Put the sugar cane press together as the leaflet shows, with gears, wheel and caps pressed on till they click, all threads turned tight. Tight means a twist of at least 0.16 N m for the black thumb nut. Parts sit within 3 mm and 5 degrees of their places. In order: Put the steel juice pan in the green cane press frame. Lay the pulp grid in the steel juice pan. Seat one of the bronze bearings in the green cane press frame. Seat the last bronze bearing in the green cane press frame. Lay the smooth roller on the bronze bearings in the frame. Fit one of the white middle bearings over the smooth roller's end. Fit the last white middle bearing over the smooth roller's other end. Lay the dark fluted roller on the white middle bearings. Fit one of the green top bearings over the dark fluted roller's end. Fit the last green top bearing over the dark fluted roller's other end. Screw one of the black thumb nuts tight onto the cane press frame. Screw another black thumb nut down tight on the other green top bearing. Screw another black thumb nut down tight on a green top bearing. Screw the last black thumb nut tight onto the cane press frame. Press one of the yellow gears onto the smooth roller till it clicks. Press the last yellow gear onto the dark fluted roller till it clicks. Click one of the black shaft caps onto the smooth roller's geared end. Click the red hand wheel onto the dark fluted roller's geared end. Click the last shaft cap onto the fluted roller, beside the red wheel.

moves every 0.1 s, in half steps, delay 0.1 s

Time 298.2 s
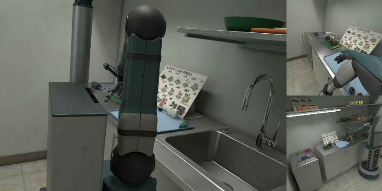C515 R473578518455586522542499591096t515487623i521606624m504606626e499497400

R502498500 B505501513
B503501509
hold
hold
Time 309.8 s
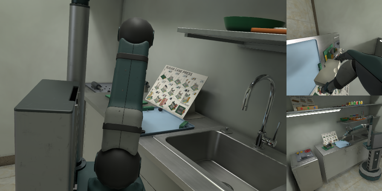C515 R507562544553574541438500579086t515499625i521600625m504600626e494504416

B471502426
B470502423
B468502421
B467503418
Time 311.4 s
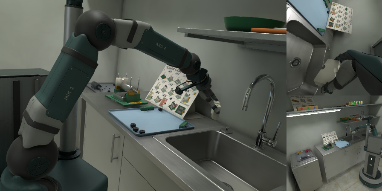C515 R579562469565574483525500597086t515498625i521600625m504600626e469504401

R500500500 B484501459
R500500500 B487501466
B490501472
B493501480
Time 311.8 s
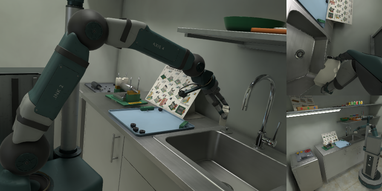C515 R582562456563574476536500593086t515498625i521600625m504600626e465504401

R500498500 B496501488
R500498502
hold
hold
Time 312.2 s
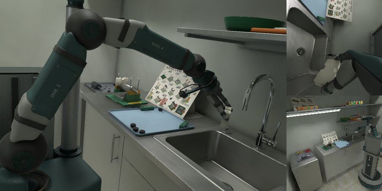C515 R582562453562574474538500592086t515498625i521600625m504600626e463504401

B500500500
B498500500
B495500499
B491500498
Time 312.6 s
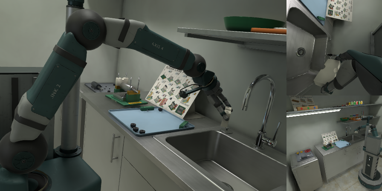C515 R582562453562574474538500592086t515498625i521600625m504600626e463504401

B487500498
B482500498
B478500497
B474500497
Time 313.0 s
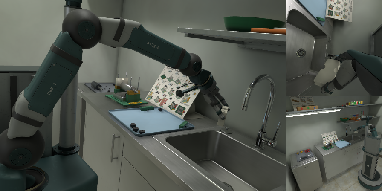C515 R579562456561574473540500592086t515498625i521600625m504600626e460504405

B470500496
B465500495
B462500494
B459500492
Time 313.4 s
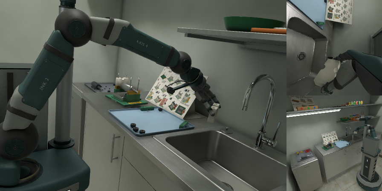C515 R572562463561574472542500591086t515498625i521600625m504600626e452504414

B455500491
B451500490
B448500489
B445500487
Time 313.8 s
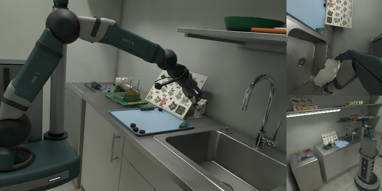C515 R562562474560574470545500590086t515498625i521600625m504600626e441504428

B443500486
B440500485
B437500483
Rt500542497m501483500 B434501482
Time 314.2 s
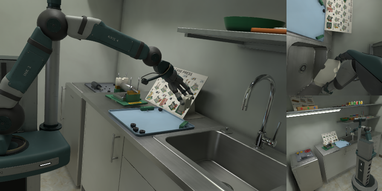C515 R549562488559574468548500588086t515498625i521600625m504600626e427504446

B432501482
B430501483
B429501482
B427501481
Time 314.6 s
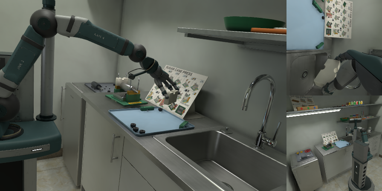C515 R535562504557574465553500585086t514498625i522599625m505600626e412504469

B426501481
B425501481
B424501481
B423501481
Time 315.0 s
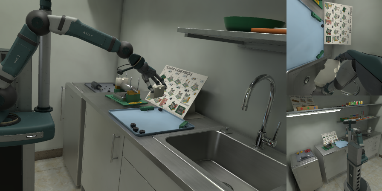C515 R521562523555574462557500582086t514498625i522599625m505600626e396504494

Rt503542497m500483500 B423501480
B424501480
B424502480
B423502481
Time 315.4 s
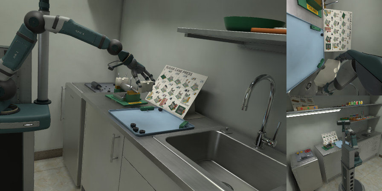C515 R508562543552574458562500578086t514498625i522599625m504600626e381504522

B424501482
B425501483
B426501481
B428501482
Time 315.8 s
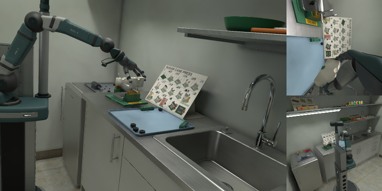C515 R496562563550574455566500575086t514498625i522599625m504600626e368504550

B429501482
B431501482
Rt504542497 B432501483
B435501484
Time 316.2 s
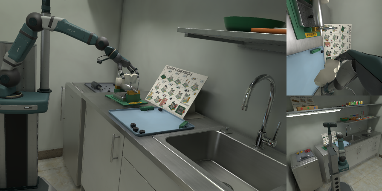C515 R486562583548574453570500571086t514498625i522599625m504600626e357504576

B438501484
B440501485
B442501486
B446501487
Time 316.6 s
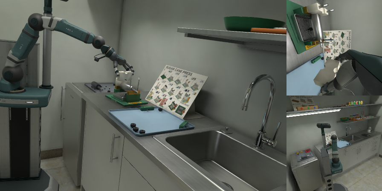C515 R478562601545574451574500568086t516498625i521599625m504599626e349504600

B449501488
B452501489
B455501490
B459501491
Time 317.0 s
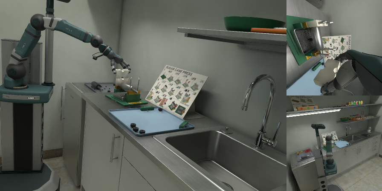C515 R472562615543574449576500565086t516498625i521599625m504599626e343504620

B462501492
B466501493
B470500494
Rt501542497 B475500495
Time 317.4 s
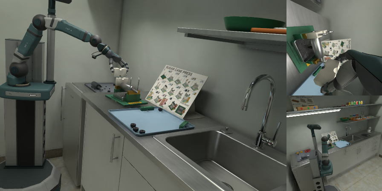C515 R468562626542574448578500563086t516498625i521599625m504599626e339504636

B479500494
B483500494
B487500496
B492500497
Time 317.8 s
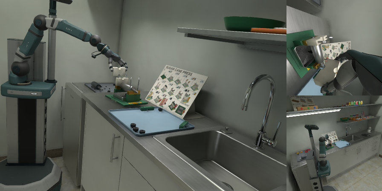C515 R466562632541574447579500562086t516498625i521599625m504599626e337504644

B496500498
hold
hold
R504496500 B500500500
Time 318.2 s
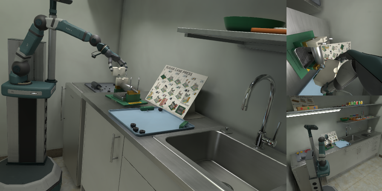C515 R466562634541574447579500562086t516498625i521599625m504599626e337504647

R525484498
R549472498499500498500
R577470497
R591476498499500498500
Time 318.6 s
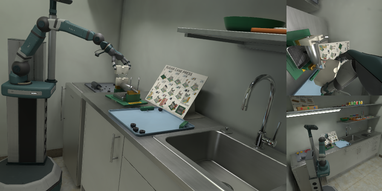C515 R473558633542574447579500562086t516498625i521599625m504599626e341506646

R588494497
R574508499498500496500
R554512499t500542497
R537512500
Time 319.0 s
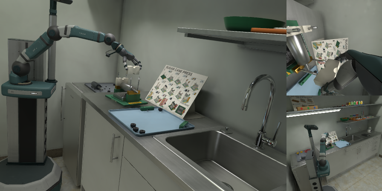C515 R491558633542574447578499562086t516498625i521599625m504600626e358517645

R520508500
R505502502499500498500
hold
R498498501499500498500
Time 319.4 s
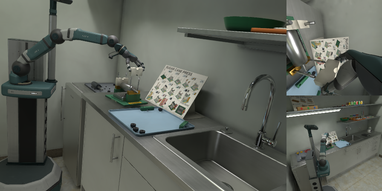C515 R495559633543573447578499562086t515498625i521599625m504600626e363522645

hold
hold
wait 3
R500500500
R498506501
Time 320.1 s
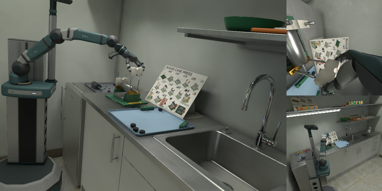C515 R495559633543573447578499562086t515498625i521599625m504600626e363522645

R498510501
R499510503
R501510502
R500512500
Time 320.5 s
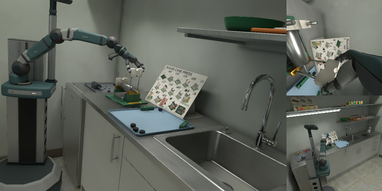C515 R495561633543573447578499562086t515498625i521599625m504600626e363522645

R499512498
R498510501
R498510501
R498510501t503542497m500483500
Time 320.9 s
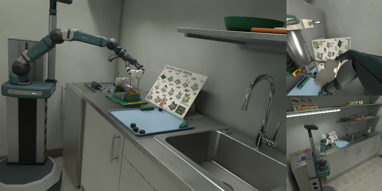C515 R495564633543573447578499562086t515498625i521599625m504600626e363522645

R500510500
R500510500
R500510500
R498510501
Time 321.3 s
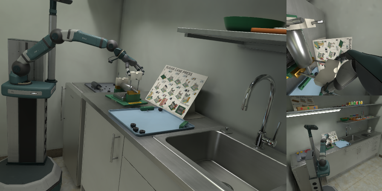C515 R495566633543573447578499562086t515498625i521599625m504600626e363522645

R498510501
R498506501
hold
hold
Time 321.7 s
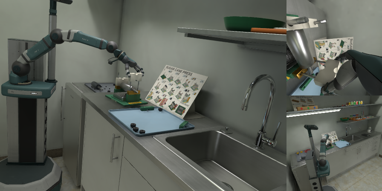C515 R495568633543573447578499562086t515498625i521599625m504600626e363522645

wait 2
R500518500
R500538500
R502548499
R500548500
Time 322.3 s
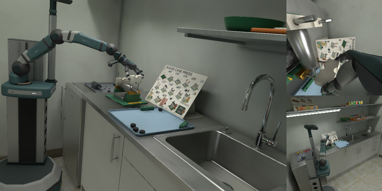C515 R495574633543573447578499562086t515498625i521599625m504600626e363522645

R499546498
R502542499
R499530498
R499520498
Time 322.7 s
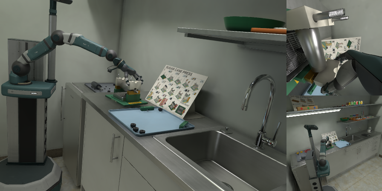C515 R495583633544573447578499562086t515498625i521599625m504599626e365524645

R500510500
R502504499
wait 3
R500500500
hold
hold
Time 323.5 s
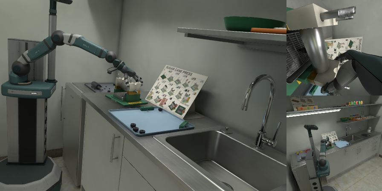C515 R495584633544573447578499562087t515498625i522599625m504600626e365524645

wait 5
Rt501530500i499478502m500488501
Rt500509501i500494501m500497500
Rt500499500i500501500m500501500
Rt500497500i500503500m500503500
Rt500494500i500504500m500504500
Rt500492499i499504499m500505500
Rt500492498i499503499
